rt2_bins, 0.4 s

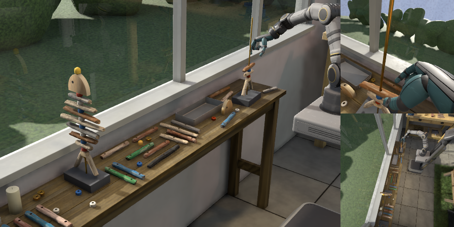R 533 -108 247, -4 53 -85, 100 9 0, 24, tips 13 14 104, 13 65 105, 5 37 60. Base. Camera -551 1895 957, 57 -70 -42, -77 -63 0

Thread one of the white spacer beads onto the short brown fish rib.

0 77 173 149 128 128 123 176 128 128 128 128 128 128 128 128 128 128 128 128
